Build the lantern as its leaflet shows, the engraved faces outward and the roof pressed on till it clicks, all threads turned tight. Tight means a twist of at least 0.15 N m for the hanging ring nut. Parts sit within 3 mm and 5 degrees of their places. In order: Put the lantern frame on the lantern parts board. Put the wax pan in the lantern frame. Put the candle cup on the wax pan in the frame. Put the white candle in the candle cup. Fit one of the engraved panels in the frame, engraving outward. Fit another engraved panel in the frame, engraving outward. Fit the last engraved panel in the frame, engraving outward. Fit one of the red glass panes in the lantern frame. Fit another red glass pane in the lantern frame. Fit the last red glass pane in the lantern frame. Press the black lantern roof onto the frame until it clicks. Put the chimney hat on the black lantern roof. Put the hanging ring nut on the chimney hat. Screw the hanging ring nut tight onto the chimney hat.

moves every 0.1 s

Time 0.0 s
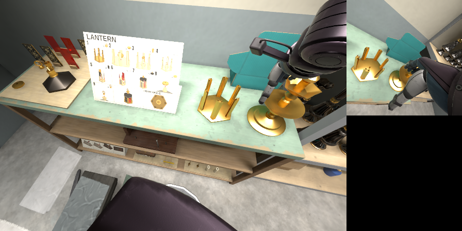C556 R563563314500600500557500582080t513490603i518589604m503590605r489590602l476588586e581491241 E535556

R499500500
hold
Ri501500500r500491501l500498501
Rm501500500r500464495l502480506
Ri502500500m502500500r502447472l505455497
Rr502458456l506449473
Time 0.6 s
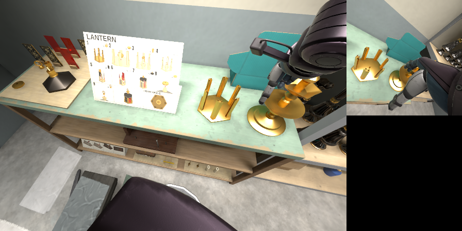C556 R563563314500600500557500582080t513490603i519589604m504590605r489551595l479564591e582491241 E535556

Rr502482464l503469461
Rl501491472
Rl500501487
Rr500500496l501501495
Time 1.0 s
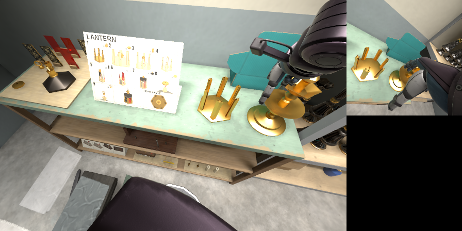C556 R563563314500600500557500582080t513489603i520589604m505590605r491533559l482533553e582491241 E535556

B500501505
Rr500500498 B501503518
Rr500500499 B502505535
B502508550
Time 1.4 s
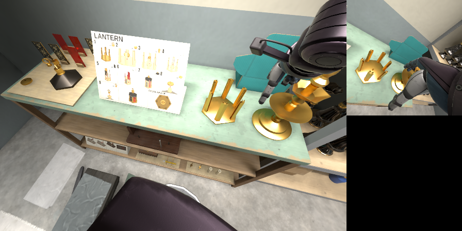C556 R563563314500600500557500582080t513489603i520589604m505590605r492533556l482533550e581491242 E535556

R498500502 B502510560
B503510563
B503509563
B502508555
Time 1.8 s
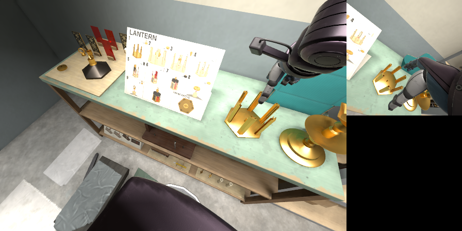C556 R563563314500600500557500582080t513489603i520589604m505590605r492533556l482533550e582491241 E535556

B502507544
B501505529
B500502513
B501502512
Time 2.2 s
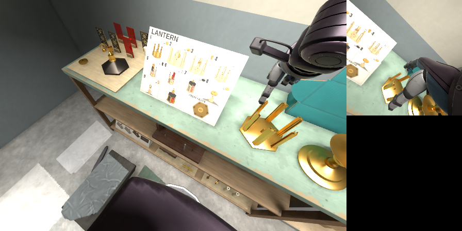C556 R563563314500600500557500582080t513489603i520589604m505590605r492533556l482533550e582491241 E535556

B503503525
B504505542
B505507555
B506509562
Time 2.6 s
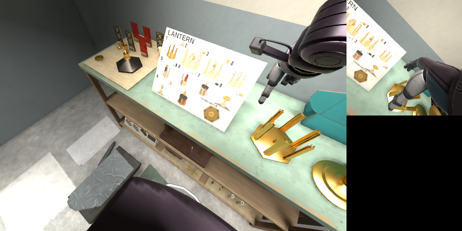C556 R562563314500600500557500582080t513489603i520589604m505590605r492533556l482533550e581491242 E535556

B506509563
B505508559
B504506550
B503504536
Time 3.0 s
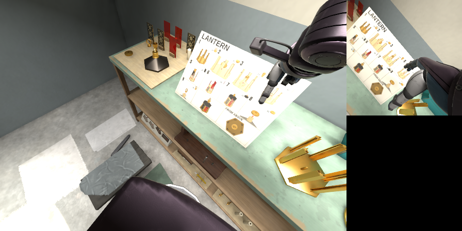C556 R563563314500600500557500582080t513489603i520589604m505590605r492533556l482533550e582491241 E535556

B502502519
B501501510
B503502518
B505503534
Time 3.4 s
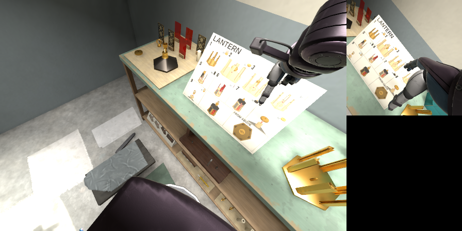C556 R563563314500600500557500582080t513489603i520589604m505590605r492533556l482533550e581491242 E535556

B507505549
B508506559
B508506564
B508506563
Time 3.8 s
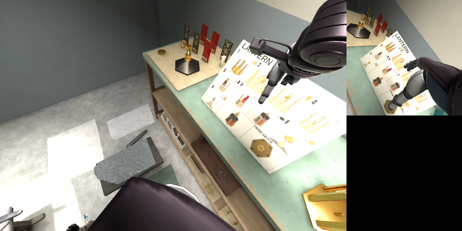C556 R562563314500600500557500582080t513489603i520589604m505590605r492533556l482533550e581491241 E535556

B507505554
B505504542
B503503525
B502501512
